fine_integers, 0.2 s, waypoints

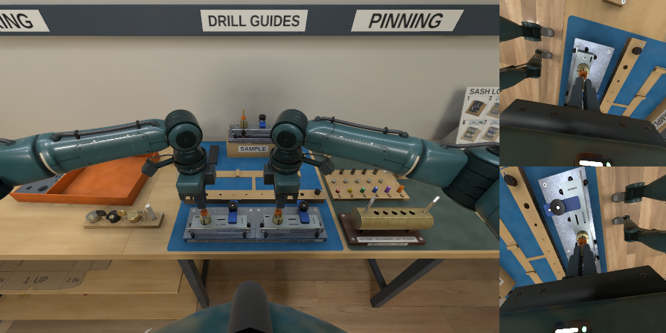R 446 -76 135, 0 -1 -100, -100 -1 0, 5. L 445 121 135, 0 -1 -100, 100 1 0, 5. Base. Head 0 41. Camera 114 0 547, 75 0 -66, 0 -100 0
44638,-7626,13515,22278,-22008,69,475,44519,12112,13503,22095,22218,-170,475,0,0,0,12,7219

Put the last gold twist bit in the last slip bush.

44638,-7626,11915,22278,-22008,69,1975,44519,12123,11803,22051,22174,-267,1975,6,-3,3,-11,7190
